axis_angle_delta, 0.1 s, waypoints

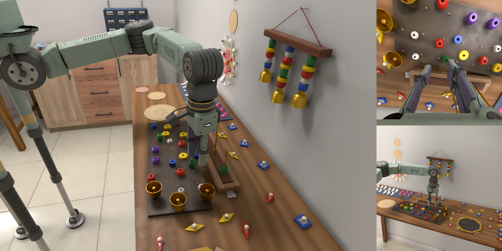R 694 -285 70, 1 0 -100, -14 99 0, 36. Base. Camera 564 -737 468, 18 82 -54, 98 -21 1

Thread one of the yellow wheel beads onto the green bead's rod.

position: -2.8 7.7 0.0; rotation: -0.02 0.04 1.00 16.0
base: 0.0 0.0 0.0
